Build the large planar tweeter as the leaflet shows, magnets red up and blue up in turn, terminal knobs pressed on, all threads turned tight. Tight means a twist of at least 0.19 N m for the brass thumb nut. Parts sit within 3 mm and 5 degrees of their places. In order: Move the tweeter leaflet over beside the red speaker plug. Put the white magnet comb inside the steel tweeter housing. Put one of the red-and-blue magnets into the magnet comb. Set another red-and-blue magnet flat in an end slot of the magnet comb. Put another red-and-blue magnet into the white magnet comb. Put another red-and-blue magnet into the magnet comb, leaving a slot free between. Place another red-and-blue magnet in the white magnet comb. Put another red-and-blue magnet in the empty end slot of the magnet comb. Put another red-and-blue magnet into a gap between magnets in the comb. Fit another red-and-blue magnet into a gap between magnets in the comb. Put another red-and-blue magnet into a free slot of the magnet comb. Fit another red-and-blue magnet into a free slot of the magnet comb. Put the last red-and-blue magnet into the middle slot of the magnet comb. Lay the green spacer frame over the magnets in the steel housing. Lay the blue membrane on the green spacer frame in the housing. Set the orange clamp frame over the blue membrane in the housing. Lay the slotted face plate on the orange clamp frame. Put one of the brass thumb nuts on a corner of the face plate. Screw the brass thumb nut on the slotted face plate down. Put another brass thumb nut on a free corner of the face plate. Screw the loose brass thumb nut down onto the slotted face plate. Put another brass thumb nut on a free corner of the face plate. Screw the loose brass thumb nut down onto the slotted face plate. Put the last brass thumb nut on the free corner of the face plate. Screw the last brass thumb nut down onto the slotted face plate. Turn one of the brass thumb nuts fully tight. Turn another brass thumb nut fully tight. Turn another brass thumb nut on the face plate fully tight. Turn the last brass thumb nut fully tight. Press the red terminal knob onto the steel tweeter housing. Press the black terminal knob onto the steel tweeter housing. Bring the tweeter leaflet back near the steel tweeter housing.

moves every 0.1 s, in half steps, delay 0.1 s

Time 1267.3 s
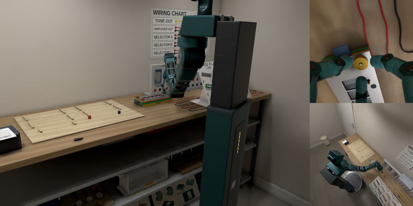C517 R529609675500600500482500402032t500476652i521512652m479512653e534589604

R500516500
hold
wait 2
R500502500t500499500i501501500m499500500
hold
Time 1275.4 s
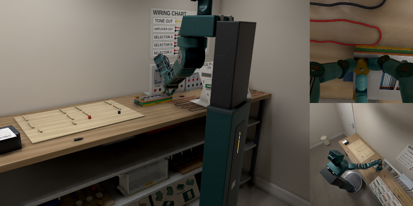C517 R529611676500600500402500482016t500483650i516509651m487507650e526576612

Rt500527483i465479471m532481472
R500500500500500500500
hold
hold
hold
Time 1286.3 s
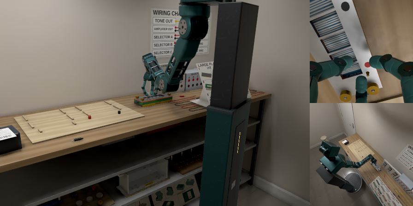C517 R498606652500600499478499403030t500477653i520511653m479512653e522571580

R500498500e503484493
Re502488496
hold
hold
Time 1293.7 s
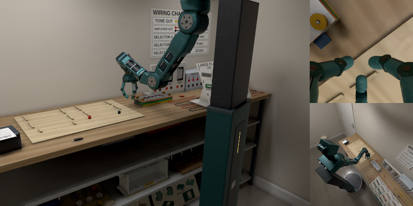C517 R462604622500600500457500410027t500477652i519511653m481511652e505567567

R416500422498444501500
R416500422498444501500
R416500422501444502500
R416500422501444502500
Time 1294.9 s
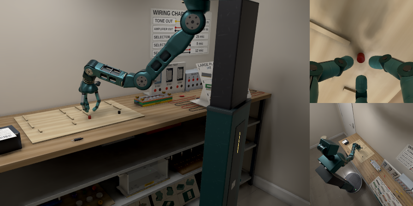C517 R414610577500600500561500421028t500477652i519511653m481511652e489561551

R501500502500500500500
hold
hold
R503518501
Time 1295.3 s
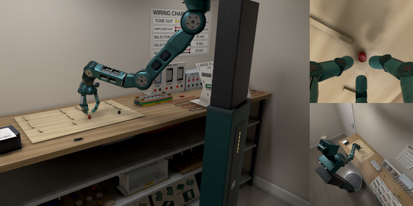C517 R414610578500600500561500421028t500477652i519511653m481511652e489561551

R504536502
R504540502
R501532502
R500520500
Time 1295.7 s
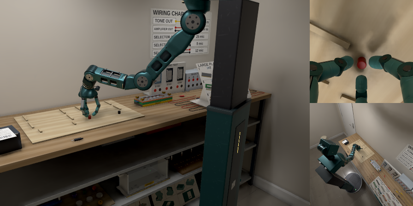C517 R415617578500600500561500421028t500477652i519511653m481511652e490562551

hold
hold
Rt500503500i497498500m501499501
Rt500505500i495497500m503498501
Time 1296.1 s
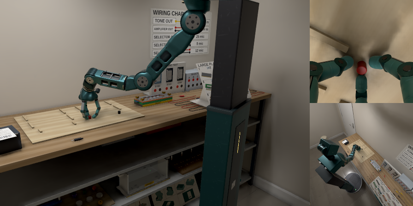C517 R415619578500600500561500421027t500478652i519511653m481511652e490562551

Rt500505500m504498500
Rt500505500i495497500m505497500
Rt500505500i495497500m505497500
Rt500505500i495497500m505497500
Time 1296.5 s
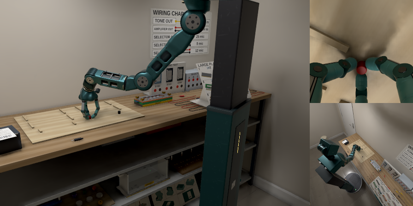C517 R415619578500600500561500421014t500485653i513507653m486508653e490562551

Rt500503500i497498500m505497500
Rt500511494i484491490m516491490
Rt500523485i471483476m529483476
Rt500532477i462478463m538478463
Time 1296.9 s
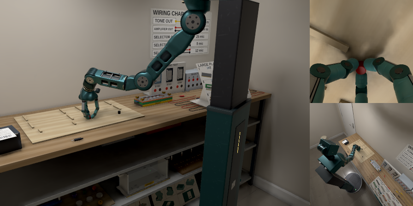C517 R415619578500600500561500421009t500487652i510506652m488507652e490562551

Rt500531478m537479465
Ri464479465m536479466
Rt500530479
hold
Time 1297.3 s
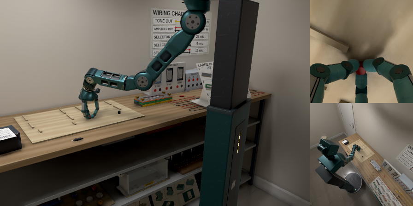C517 R415619578500600500561500421008t500488651i510506652m489507652e490562551

hold
R500472500
R506444506500502500500
R530434526500516500500
R554440548500532500500
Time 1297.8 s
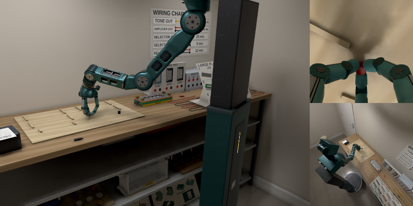C517 R416611579499600500559501419008t500488651i510506652m489507652e491563551

R573458564499542498500
R582478575499548498500
R585492580499552498500
R585498580499552498500
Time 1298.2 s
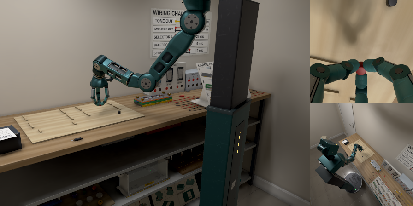C517 R432603593499600500531500405008t500488651i510506652m489507652e498566557

R587500579501552497500
R586500577502552499500
R586500577502550499500
R584500578499550498500
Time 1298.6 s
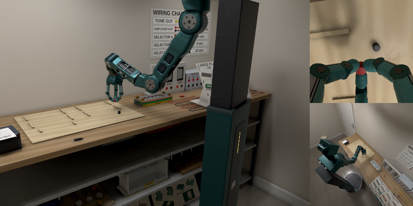C517 R451603610499600500491500400008t500488651i510506652m489507652e504568563

R584500578499550498500
R585500580502552499500
R584500578502552499500
R583500577501550497500
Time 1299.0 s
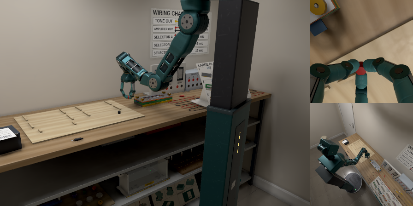C517 R469603627499600500454499411008t500488651i510506652m489507652e509567572

R584500574499548498500
R580500572500548500500
R564500558502538499500
R545500542502526499500
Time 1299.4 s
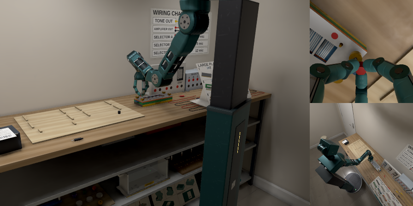C517 R487603643499600500426499433008t500488651i510506652m489507652e513564582

R523500520502514499500
hold
hold
hold
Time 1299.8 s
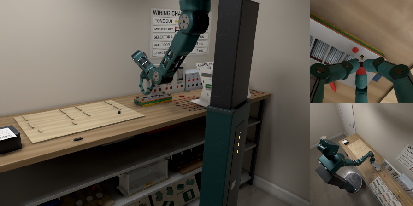C517 R491603647499600500420500440008t500488651i510506652m489507652e513563584

hold
hold
R500510500
R499518498
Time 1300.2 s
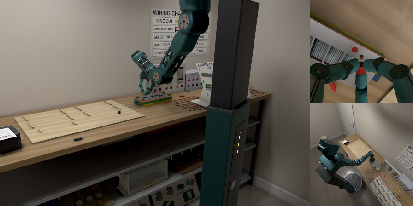C517 R491603647500600500420500440008t500488651i510506652m489507652e513563584

R499520498499500498500
R500518500
hold
R500504500
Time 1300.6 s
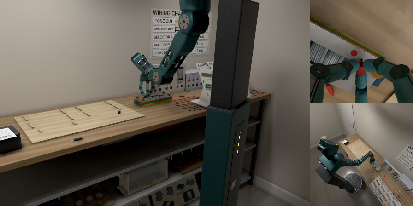C517 R491608647501600500420500440008t500488651i510506652m489507652e514563583

hold
R500500500
hold
R500504500
R500508500
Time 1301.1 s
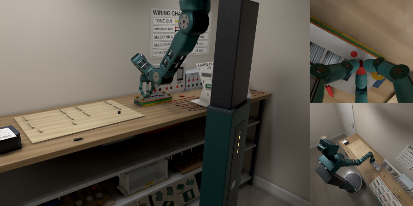C517 R491608647500600500420500440008t500488651i510506652m489507652e514563583

R500512500
R500512500
R500510500
hold
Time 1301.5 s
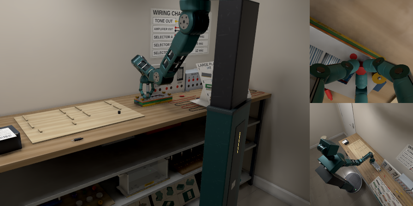C517 R491610647500600500420500440008t500488651i510506652m489507652e514564583

hold
R500506500
R500510500
R500514500
R498518501i465479467
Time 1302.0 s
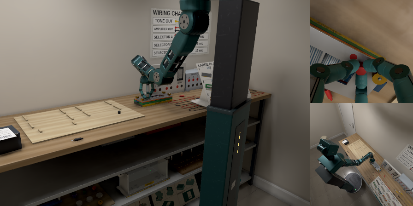C517 R492610647500600500420500440008t500488651i510506652m488507652e514564583

R498522501498500501500
R498526501
R498530501i464479466
R498504504
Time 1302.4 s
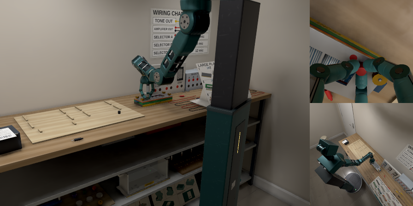C517 R492611647499600501420500440008t500488651i510506651m488507652e514564583

hold
R498506504
hold
hold
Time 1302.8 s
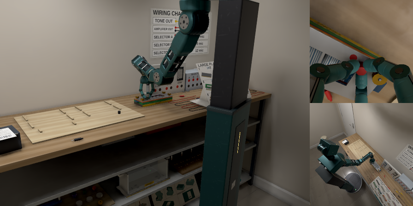C517 R492610647500600500420500440008t500488651i510506652m488507652e514564583

hold
R498502501
R498498501
R498498501
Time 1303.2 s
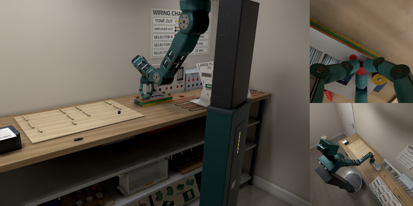C517 R492610647500600500420500440008t500488651i510506652m488507652e514564583

hold
hold
R498498501
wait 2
R498500501t500516491i479488486m521488486
R498502501t500501500i499500500m501500500
Rt500499500i501500500m499500500
Rt500499500i501500500m499501500
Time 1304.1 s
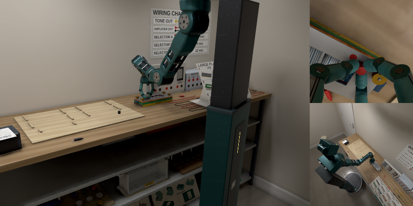C517 R492610647500600500420500440010t500487652i511506652m488507652e514564583

Rt500499499i501500499m499501499
Rt500498499i501501499m498501499
Rt500493500i506504500m495503500
Rt500492501i507504500
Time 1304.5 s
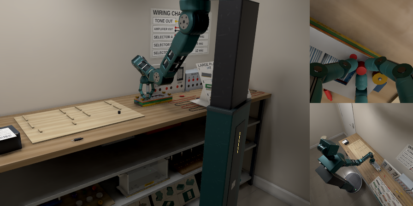C517 R491611647500600500420500440016t500484651i514508652m485508652e514564583

Rt500496501
R499496498i502501500
R496478493500498500500m499501500
R487460485500494500500
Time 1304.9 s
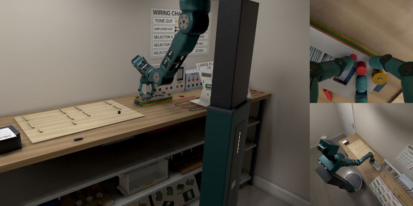C517 R491610647500600500420500440027t500478652i519511652m481511652e514564583

R465462459500486500500t500499500
R444472434500478500500
R433484419499474498500
R431492416499472498500
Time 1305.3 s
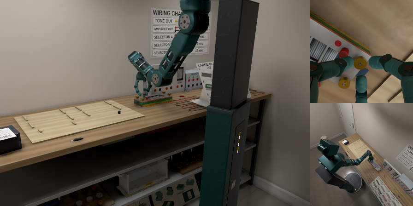C517 R482602637500600500428500430028t500477652i519511652m481511652e510566576

R431498416500472500500
R431500419498472501500
R432506421497472499500
R432510421498472501500
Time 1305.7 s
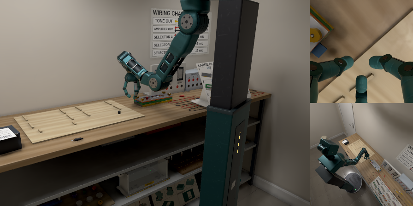C517 R467602618500600500445500417028t500477652i519511652m481511652e506568566

R433520422500474500500
R441530431500478500500
R460538452498486501500
R480538475498492501500
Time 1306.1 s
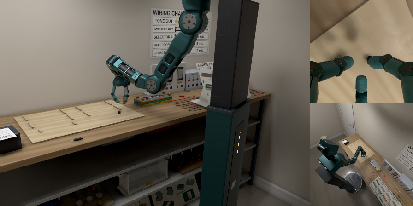C517 R454607603501600500461501408028t500477652i519511652m481511652e503569559

R494524492498496501500
hold
hold
hold
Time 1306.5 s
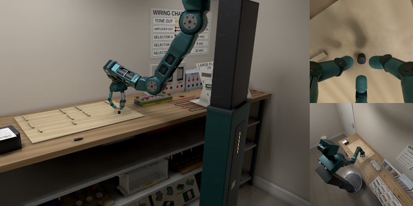C517 R452611601500600500463500407028t500477652i519511652m481511652e504569558

R499514498501500502500
R499530498
R500534500
R500530500
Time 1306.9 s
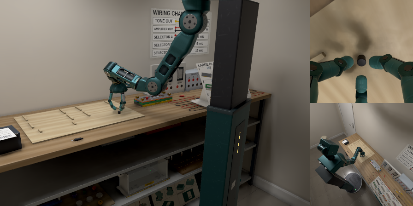C517 R452615600500600500463500407028t500477652i519511652m481511652e505570557

R502518499
hold
hold
Rt500502500i498499500m502499500
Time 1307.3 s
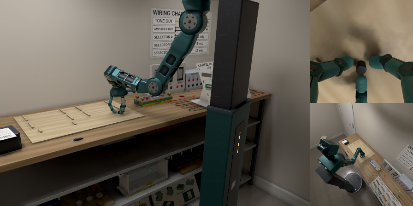C517 R452619600500600500463500407028t500477652i519511652m481511652e505570557

Rt500504500i497498500m504498500
Rt500504500i496498500
Rt500504500i496498500m504498500
Rt500504500i496498500m504498500
Rt500504500i496498500m504498500
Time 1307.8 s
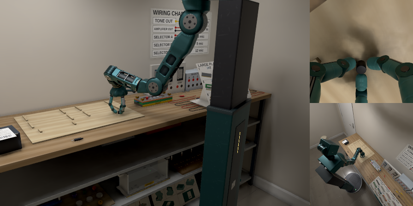C517 R452619600500600500463500407018t500482652i515509652m485509652e505570557

Rt500504500i496498500m504498500
Rt500505500i496498500m504498500
Rt500506497i492496496m508495496
Rt500517490i477487484m523487484
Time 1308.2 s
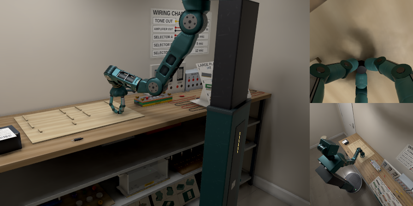C517 R452618600500600500463500407012t500486653i512507653m488507653e505570557

Rt500528480i466480469m534480469
Rt500530479i464479466m536479466
hold
Rt500528480
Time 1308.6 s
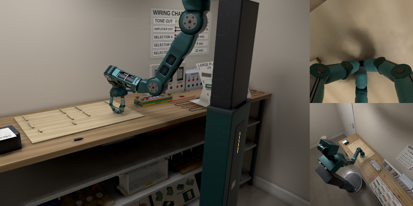C517 R452619600500600500463500407008t500488651i511506651m489506651e505570557

hold
hold
R501470502
R504442507
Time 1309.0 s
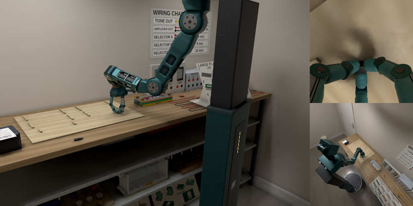C517 R452616600500600500463500407008t500488651i511506651m489506651e505570557

R529434531
R557442556
R576460574
R582480582500502500500
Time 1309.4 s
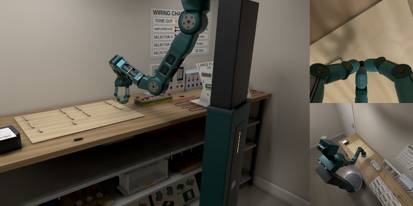C517 R463604611499600500463500407008t500488651i511506651m489506651e508571562

R584492585
R584496585
R583500584
R583500584502502499500
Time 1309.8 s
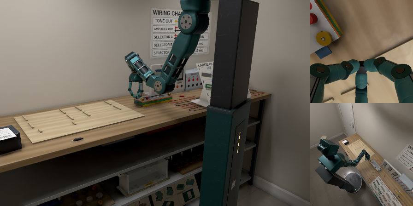C517 R481603630499600500462499407008t500488651i511506651m489506651e516571569

R584500585
R584500585
R583500584
R583498584
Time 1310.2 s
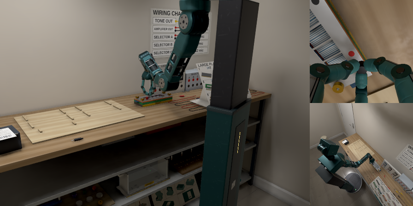C517 R500603648499600500461499408008t500488651i511506651m489506651e522569578

R583498584502502499500
R578500580
R563500564
R545500545
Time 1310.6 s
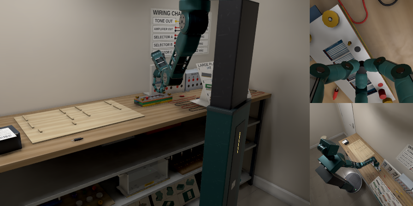C517 R515603664500600500461500408008t500488651i511506651m489506651e527566587

R522498521
R506498506
hold
hold
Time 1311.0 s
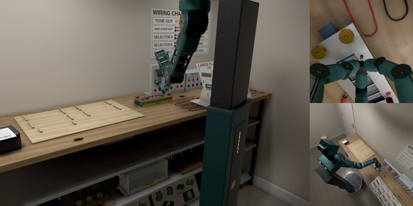C517 R519603668500600500461500408008t500488651i511506651m489506651e529563590

hold
hold
R499510498t500527481i464480466m536481467
R499518498i464480466m536481467
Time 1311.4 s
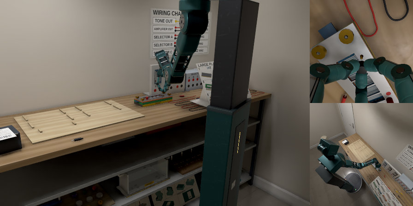C517 R519603668500600500461500408008t500488651i511506651m489506651e529563590

R499520498i464480466m536481467
R500518500i464480466m536481467
R500512500i464480466m536481467
Ri464480466m536481467
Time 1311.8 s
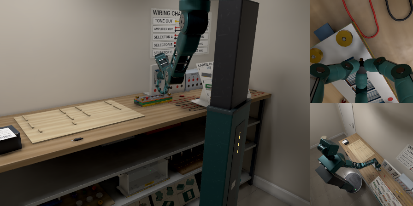C517 R519607668500600500461500408008t500488651i511506651m489506651e529564589

Ri464480466m536481467
Ri464480466m536481467
Ri464480466m536481467
R500504500i464480466m536481467
R500510500i464480466m536481467
R500512500i464480466m536481467
